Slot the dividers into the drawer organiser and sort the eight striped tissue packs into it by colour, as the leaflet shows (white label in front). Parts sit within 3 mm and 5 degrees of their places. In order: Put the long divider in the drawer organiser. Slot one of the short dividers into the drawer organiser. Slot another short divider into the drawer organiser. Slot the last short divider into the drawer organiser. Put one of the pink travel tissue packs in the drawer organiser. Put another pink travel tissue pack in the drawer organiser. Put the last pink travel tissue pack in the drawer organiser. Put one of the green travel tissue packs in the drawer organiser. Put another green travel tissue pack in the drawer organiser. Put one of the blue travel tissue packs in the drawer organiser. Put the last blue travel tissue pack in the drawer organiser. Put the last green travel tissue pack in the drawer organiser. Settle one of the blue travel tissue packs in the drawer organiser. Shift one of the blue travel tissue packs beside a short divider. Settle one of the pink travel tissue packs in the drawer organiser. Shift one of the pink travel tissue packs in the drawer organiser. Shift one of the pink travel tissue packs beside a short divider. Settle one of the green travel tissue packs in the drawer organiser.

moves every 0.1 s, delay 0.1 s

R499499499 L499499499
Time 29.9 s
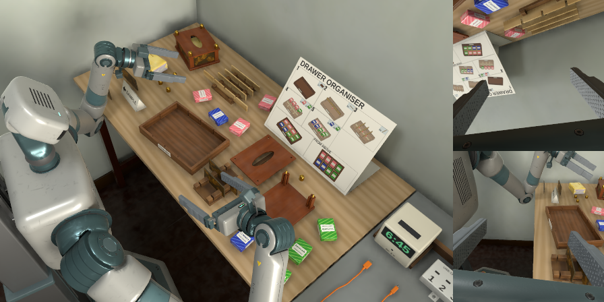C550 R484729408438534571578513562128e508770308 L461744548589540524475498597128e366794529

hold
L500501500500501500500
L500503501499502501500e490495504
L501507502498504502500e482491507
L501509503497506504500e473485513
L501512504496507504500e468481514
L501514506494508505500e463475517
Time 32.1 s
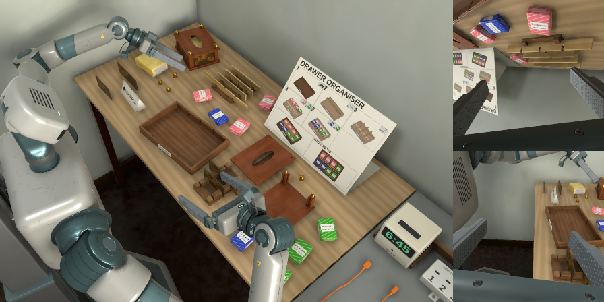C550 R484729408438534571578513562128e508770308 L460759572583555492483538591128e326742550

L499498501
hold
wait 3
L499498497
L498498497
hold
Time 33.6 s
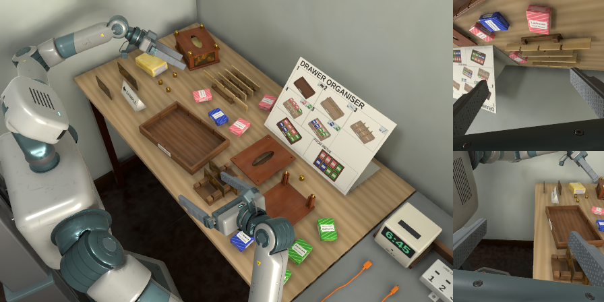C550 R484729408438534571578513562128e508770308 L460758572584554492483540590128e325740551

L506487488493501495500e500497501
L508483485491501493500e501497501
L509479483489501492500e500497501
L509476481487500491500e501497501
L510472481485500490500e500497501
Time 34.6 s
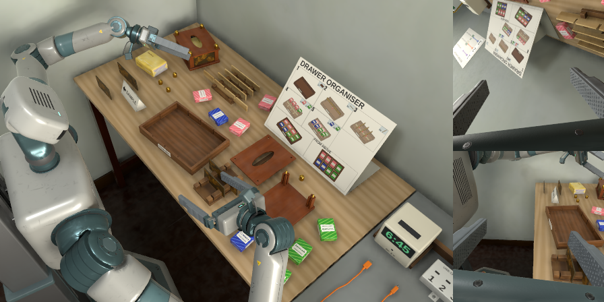C550 R484729408438534571578513562128e508770308 L468738560594525476497574567128e325738551

L507457494473496487500e501497501
L506457499472495487500e501497501
L505458505471494488500e501498501
L504461510470493489500e501498501
L503465515468493491500e501497501
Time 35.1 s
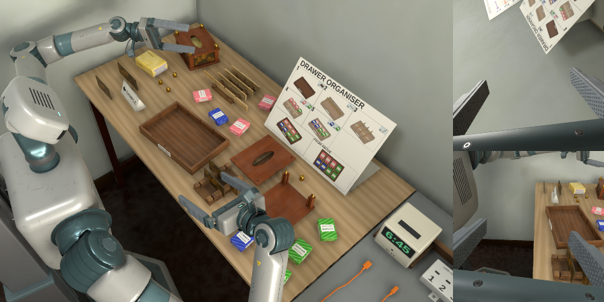C550 R484729408438534571578513562128e508770308 L471720559598498478509595531128e325736551

L502470520467492492500e501497501
L501476524466491494500e501497501
L500484527466491496500e501497501
L500491529466491497500e501497501
L500499529466491499500
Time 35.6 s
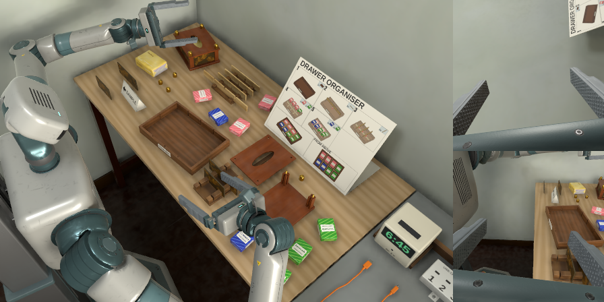C550 R484729408438534571578513562128e508770308 L473709569598482496517597483128e325735552

L500508528465490501500
L500515526465491503500
L500521523466491505500e500497501
L499526519467492506500
L499531513468493508500
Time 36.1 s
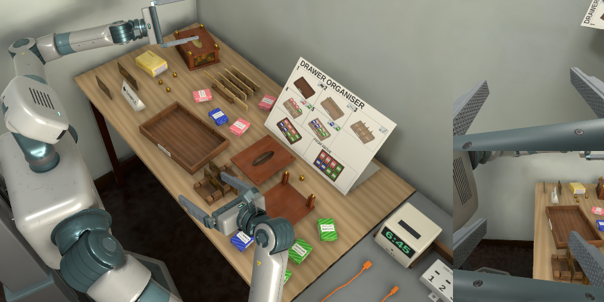C550 R484729408438534571578513562128e508770308 L473716582598491519519574436128e325733552

L498535508469494508500e500495501
L497536503470495509500e500496501
L496537499472496509500e501497501
L496537494473497510500e500496501
L495535491475498510500e502492502
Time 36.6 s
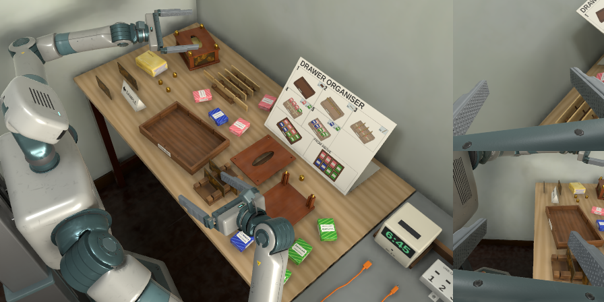C550 R484729408438534571578513562128e508770308 L473732584596514525517542411128e325732552

L495533487477499510500e502492502
L494530485479499509500e502492502
L494527484481500509500e500495501
L494524484484500508500
L494520484486501507500
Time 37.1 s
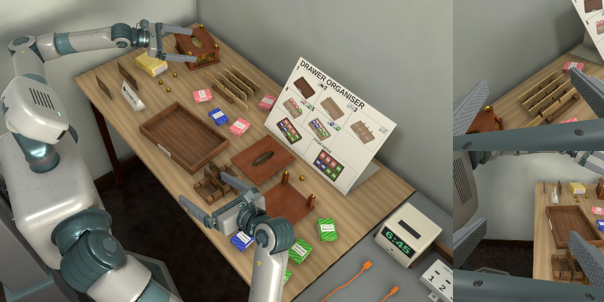C550 R484729408438534571578513562128e508770308 L471744579593533519515516402128e325731552

L494517485488501506500
L495513487490501505500
L496509489493500504500
L497505492495500503500
L498502495
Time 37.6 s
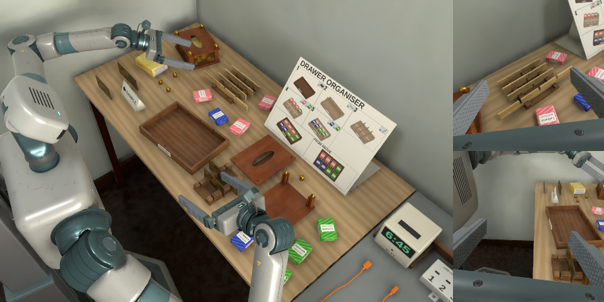C550 R484729408438534571578513562128e508770308 L469752574589543513513501401128e325730552

hold
hold
L499497506501504498489
L498494514502507496469e501503500
L499492523503511494500e505509501
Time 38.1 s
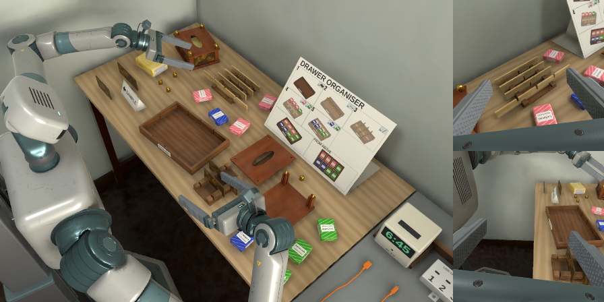C550 R484729408438534571578513562128e508770308 L469752574590543510511500401103e325729552

L500490527503512493500e509515502
L501490529504513493477e516518504
L504492526503513494500e522523505
L506495522503512495500e530529506
L508497520502511496500
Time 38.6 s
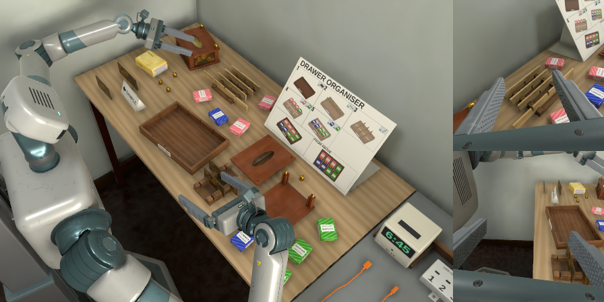C550 R484729408438534571578513562128e508770308 L470749586594535495493504400074e329736553

L509499519502511497476e542538504
L514504517502512498500e555539505
L520510516502513500500e569537505
L526514514502515502479e579526505
L530521507502516505500e581511506
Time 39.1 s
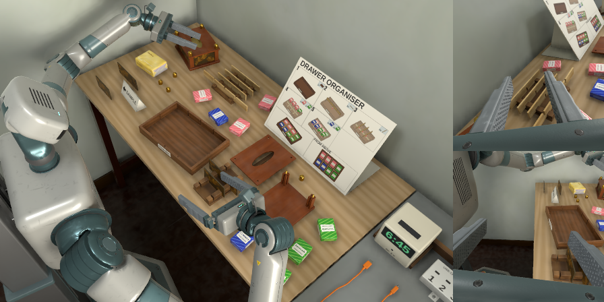C550 R484729408438534571578513562128e508770308 L477752596592532476472507404029e356754556

L533527499504518509493
L531531490505518513500
L527531485507517515500
L522530482508515516500
L518529481509514517500
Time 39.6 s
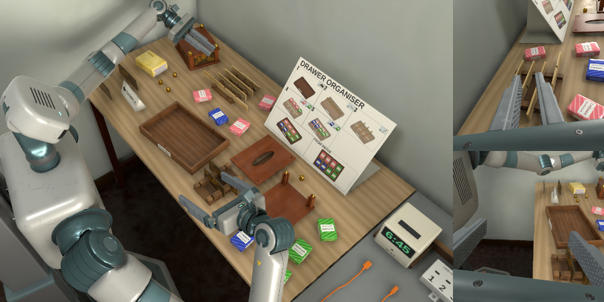C550 R484729408438534571578513562128e508770308 L489763593577547457449507414022e381751557

L514527481510513518500
L511525480511512518500
L509524481512512518500
L508524480512512517500
L507522481512512516500
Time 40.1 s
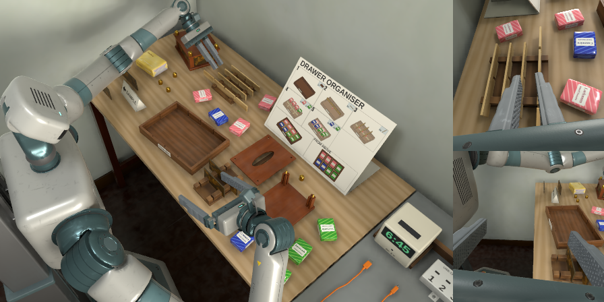C550 R484729408438534571578513562128e508770308 L495776584551573454430503429022e402742555

L505521482512511515500
L503516485511509513500
L502512488509506510500
L501506493
L500502496502502502500
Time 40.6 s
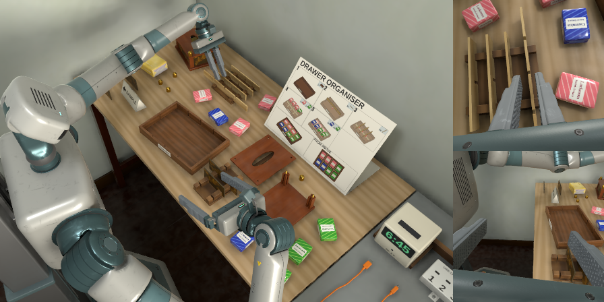C550 R484729408438534571578513562128e508770308 L497783579532586460422500438022e409740553

hold
hold
hold
L500506497500499500500
L501514496
L501521496
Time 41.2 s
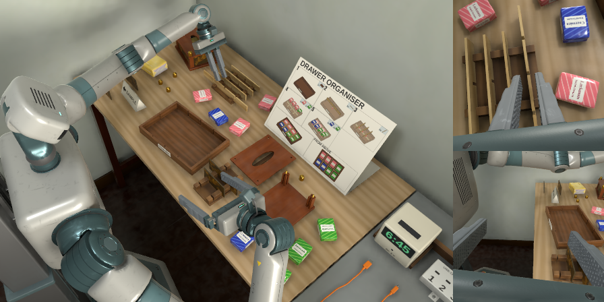C550 R484729408438534571578513562128e508770308 L497784578531586460421500439022e410740553

L502522497500499500500
L500521498
L500518499
L499510500
L499504499
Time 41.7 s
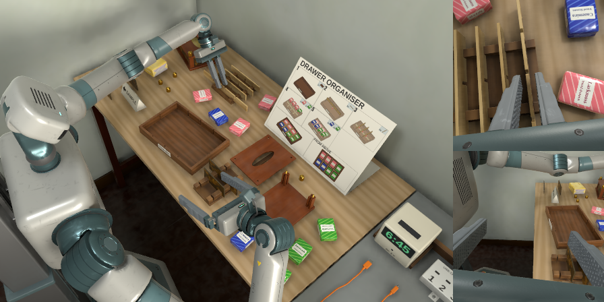C550 R484729408438534571578513562128e508770308 L498794577531587461422499438022e410745552

hold
L499499499501500500478
hold
hold
hold
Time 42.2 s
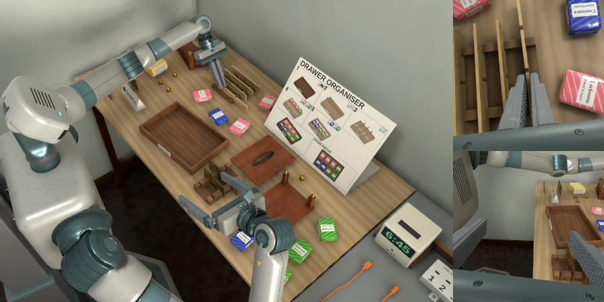C550 R484729408438534571578513562128e508770308 L498795578531587461422500438004e410745552

L499497499
L499489499
L498480497
L492472489
L486471477499499500500e472502508
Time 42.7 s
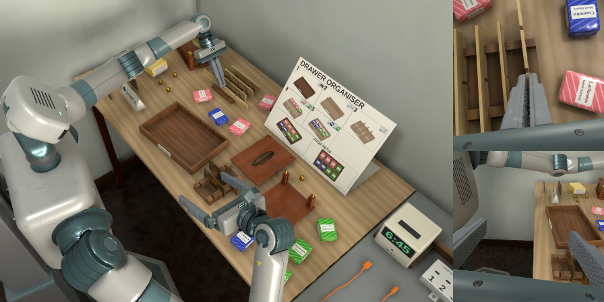C550 R484729408438534571578514562128e508770308 L498792577531587461422500437004e410744552

L477473464499498499500
L471477454498497499500
L467480448
L466484445498498500500
L466488445498498500500
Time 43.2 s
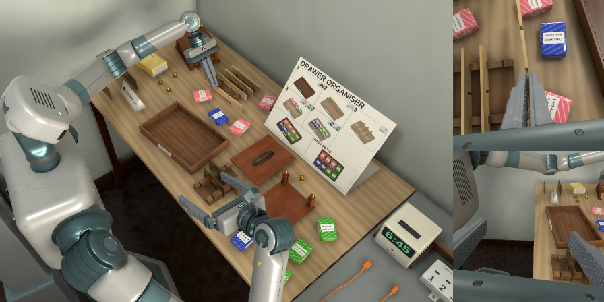C550 R484729408438534571577513562128e508770308 L487781561533587463424501435004e387749557

L466491445498498500500
L465494445498498500500
L466496444498498500500
L466499444498497500500
L466502444
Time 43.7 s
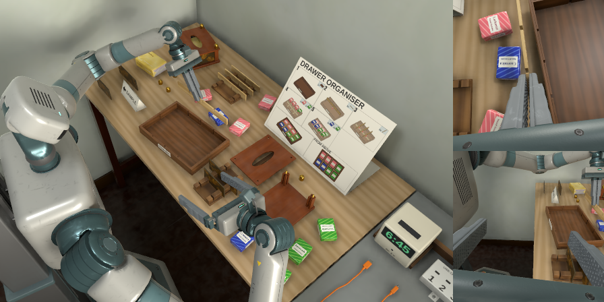C550 R484729408438534571577513562128e508770308 L474778540535586464427501432004e371751558

L467507446498498500500
L469511451498498500500
L476514461
L482513472499499500500
L490509484
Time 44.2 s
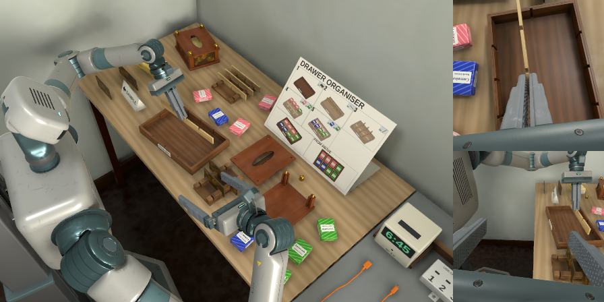C550 R484729408438534571577513562128e508770308 L461782519537586464430500429004e356750557

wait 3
L500499499
hold
L500500499
L500500500
hold
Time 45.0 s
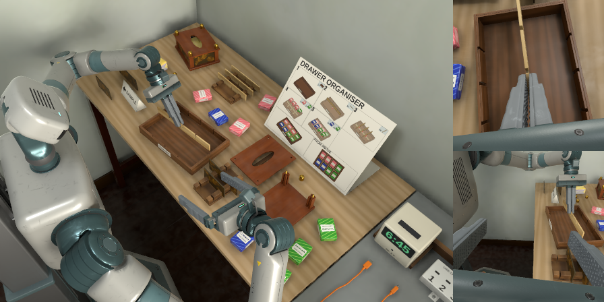C550 R484729408438534571578513562128e508770308 L458784515537586464430500429004e354750557

hold
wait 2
L499501499500499499500
L499504499
L499505499
L500506499
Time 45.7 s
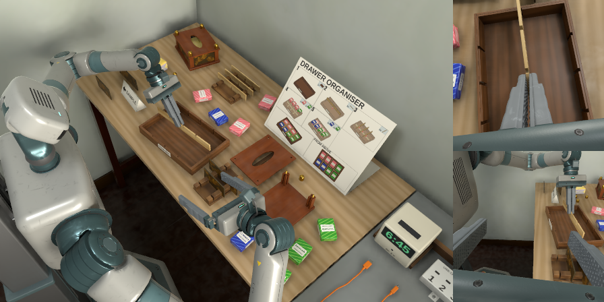C550 R484729408438534571578513562128e508770308 L459785515538585464430500428004e353750556

L500506499499500499500
L499506500
L497504501
L497503501501500501500
L498504500502500502500
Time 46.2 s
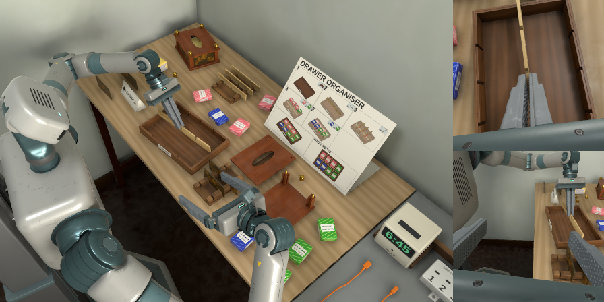C550 R484729408438534571578513562128e508770308 L458788515538585463430500428004e351751556

L499505499
L500506499
L500506499
L500506499501500501500
L500506499
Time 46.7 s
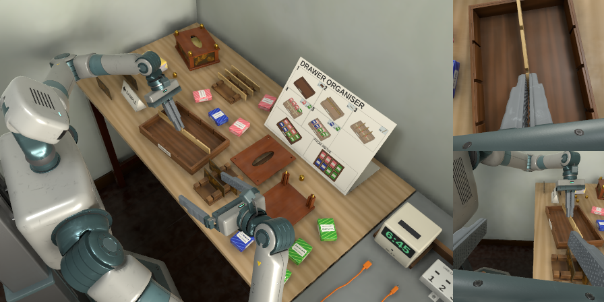C550 R484729408438534571578513562128e508770308 L458790515537586464430500428004e353752556

L500506499
L500506499
L499506499
L499506499
L499507499
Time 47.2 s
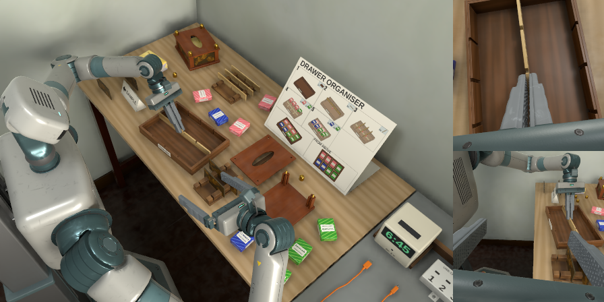C550 R484729408438534571578513562128e508770308 L459794515536587465430500428004e353753555

L499507499
L499506499
hold
hold
hold
